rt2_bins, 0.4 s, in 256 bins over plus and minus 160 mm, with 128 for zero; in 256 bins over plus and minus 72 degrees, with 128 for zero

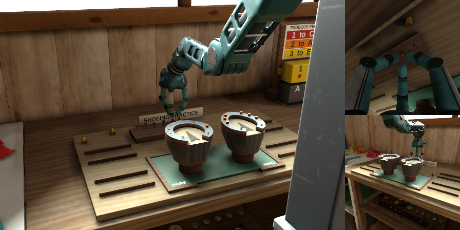R 639 -9 958, 0 0 -100, -89 -46 0, 17, tips 0 -17 153, 14 8 153, -15 8 152. Base. Camera -417 442 1417, 85 -36 -38, -39 -92 0

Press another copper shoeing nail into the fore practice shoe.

0 130 128 112 128 127 128 241 128 133 128 125 125 128 131 126 127 128 128 128
